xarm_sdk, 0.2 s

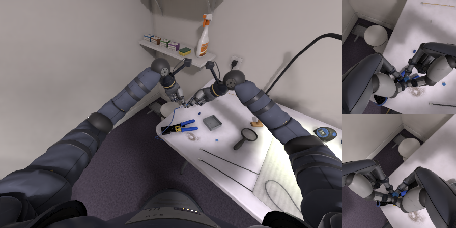R 538 -70 916, -33 70 -63, 87 -4 -50, 0, tips 15 36 124, 16 54 125, 7 44 66, -10 40 59, -21 40 53. L 539 -47 915, -44 -47 -77, -87 1 49, 0, tips 16 -37 124, 16 -53 126, 6 -45 63, -10 -43 56, -22 -42 51. Base. Head 2 50. Camera 128 3 1323, 65 3 -76, 4 -100 0
right.set_servo_cartesian([538.2, -70.1, 916.2, -141.5, -36.7, 62.1])
right.set_gripper_position(0)
right.move_thumb(15.0, 35.9, 124.1)
right.move_index(16.3, 54.4, 125.2)
right.move_middle(6.6, 43.9, 65.8)
right.move_ring(-9.7, 40.3, 58.8)
right.move_little(-21.4, 40.2, 53.1)
left.set_servo_cartesian([538.6, -46.8, 915.2, 147.4, -24.2, -75.6])
left.set_gripper_position(0)
left.move_thumb(16.4, -36.5, 124.3)
left.move_index(16.3, -53.0, 126.0)
left.move_middle(6.4, -45.3, 62.7)
left.move_ring(-9.8, -43.0, 56.2)
left.move_little(-22.3, -42.0, 51.4)
base.move(0.0, 0.0, 0.0)
head.move(2.4, 49.6)

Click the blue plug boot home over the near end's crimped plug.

right.set_servo_cartesian([538.3, -70.0, 916.3, -141.5, -36.8, 62.1])
right.move_thumb(16.0, 39.9, 123.0)
right.move_index(17.3, 49.4, 123.3)
right.move_middle(6.6, 44.2, 66.6)
right.move_ring(-9.7, 42.2, 58.9)
right.move_little(-21.3, 41.0, 53.1)
left.set_servo_cartesian([538.4, -47.0, 914.9, 147.3, -24.2, -75.7])
left.move_thumb(17.5, -46.9, 121.2)
left.move_index(17.7, -43.5, 123.1)
left.move_middle(6.4, -44.9, 63.1)
left.move_ring(-10.0, -42.3, 55.8)
left.move_little(-21.3, -41.1, 51.3)
